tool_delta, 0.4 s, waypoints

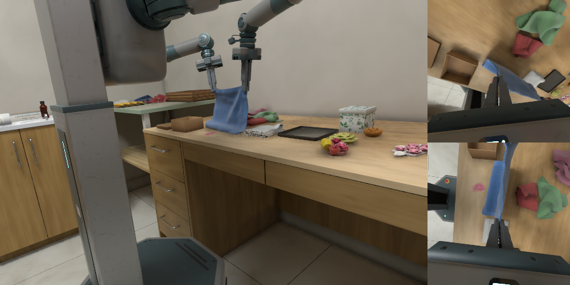R 135 40 1136, -9 99 10, 78 1 63, 3. L -3 41 1311, 8 94 -33, 98 -13 -14, 4. Base. Camera 962, -2 23 97, 100 9 0

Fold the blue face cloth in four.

R495548536508500500501 L546528528501499499499 B500500500
